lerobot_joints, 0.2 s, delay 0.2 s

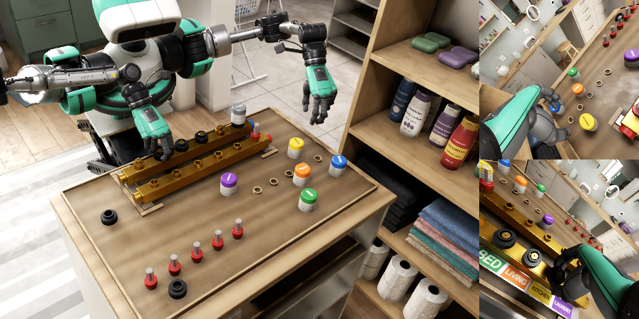R joints 150 51 -107 143 83 -77 89, 400 -84 941, 0 1 -100, 100 7 0, 32, tips 13 24 124, 25 70 125, 6 72 125, -10 42 56, -22 42 51. L joints 136 70 -95 98 97 -74 11, 575 306 1023, 0 -1 -100, -94 33 0, 47, tips 15 -16 124, 24 -78 125, 6 -78 125, -10 -40 66, -21 -39 59. Torso joints 130. Base. Camera 1216 -487 1707, -57 49 -66, 60 80 6
{"right_j1.pos": 150.2, "right_j2.pos": 51.1, "right_j3.pos": -106.9, "right_j4.pos": 143.2, "right_j5.pos": 83.0, "right_j6.pos": -76.9, "right_j7.pos": 89.4, "right_grip.pos": 34, "right_thumb_x.pos": 13.4, "right_thumb_y.pos": 24.0, "right_thumb_z.pos": 123.8, "right_index_x.pos": 24.6, "right_index_y.pos": 70.3, "right_index_z.pos": 125.1, "right_middle_x.pos": 6.3, "right_middle_y.pos": 72.0, "right_middle_z.pos": 125.2, "right_ring_x.pos": -10.3, "right_ring_y.pos": 42.1, "right_ring_z.pos": 55.7, "right_little_x.pos": -21.9, "right_little_y.pos": 41.8, "right_little_z.pos": 50.7, "left_j1.pos": 135.5, "left_j2.pos": 70.1, "left_j3.pos": -95.4, "left_j4.pos": 98.3, "left_j5.pos": 97.0, "left_j6.pos": -73.7, "left_j7.pos": 10.7, "left_grip.pos": 49, "left_thumb_x.pos": 15.4, "left_thumb_y.pos": -15.6, "left_thumb_z.pos": 124.2, "left_index_x.pos": 23.9, "left_index_y.pos": -78.2, "left_index_z.pos": 125.4, "left_middle_x.pos": 6.3, "left_middle_y.pos": -77.7, "left_middle_z.pos": 125.3, "left_ring_x.pos": -9.6, "left_ring_y.pos": -40.3, "left_ring_z.pos": 65.9, "left_little_x.pos": -21.0, "left_little_y.pos": -39.2, "left_little_z.pos": 59.5, "t1.pos": 130.1, "forward.pos": 0.0, "left.pos": 0.0, "turn_left.pos": 0.0}

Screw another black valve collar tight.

{"right_j1.pos": 151.3, "right_j2.pos": 28.1, "right_j3.pos": -108.1, "right_j4.pos": 129.3, "right_j5.pos": 99.6, "right_j6.pos": -98.5, "right_j7.pos": 137.7, "right_grip.pos": 18, "right_thumb_x.pos": 18.5, "right_thumb_y.pos": 40.0, "right_thumb_z.pos": 119.9, "right_index_x.pos": 23.0, "right_index_y.pos": 61.7, "right_index_z.pos": 123.2, "right_middle_x.pos": 6.2, "right_middle_y.pos": 63.6, "right_middle_z.pos": 122.8, "right_ring_x.pos": -10.5, "right_ring_y.pos": 42.2, "right_ring_z.pos": 55.6, "right_little_x.pos": -21.5, "right_little_y.pos": 41.8, "right_little_z.pos": 50.5, "left_j1.pos": 135.3, "left_j2.pos": 70.1, "left_j3.pos": -95.6, "left_j4.pos": 98.4, "left_j5.pos": 97.0, "left_j6.pos": -73.3, "left_j7.pos": 10.7, "left_grip.pos": 50, "left_thumb_x.pos": 15.7, "left_thumb_y.pos": -15.5, "left_thumb_z.pos": 124.1, "left_index_x.pos": 23.9, "left_index_y.pos": -78.6, "left_index_z.pos": 125.0, "left_middle_x.pos": 6.2, "left_middle_y.pos": -78.4, "left_middle_z.pos": 125.5, "left_ring_x.pos": -9.6, "left_ring_y.pos": -40.3, "left_ring_z.pos": 65.7, "left_little_x.pos": -20.8, "left_little_y.pos": -39.3, "left_little_z.pos": 59.5, "t1.pos": 131.8, "forward.pos": -0.1, "left.pos": 0.0, "turn_left.pos": 0.0}
